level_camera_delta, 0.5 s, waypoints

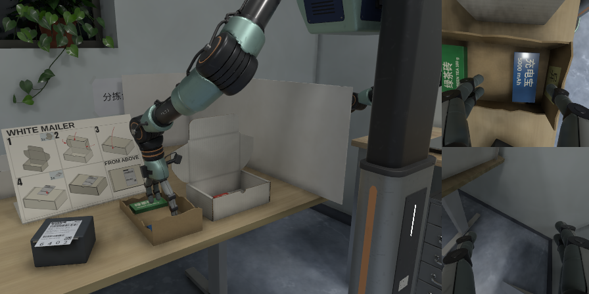R 432 342 1569, -51 58 63, 49 -41 77, 126, tips 0 -75 146, 12 74 147, -12 74 147. L -167 423 913, 12 99 10, 59 1 -81, 105, tips 0 61 146, 12 -61 147, -12 -62 147. Base. Camera 495, 0 27 96, 100 1 0

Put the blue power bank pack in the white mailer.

R500500500500500500500t500500500i500500500m500500500 L503547502492500511484t500493501i500505501m500506501 B500500500
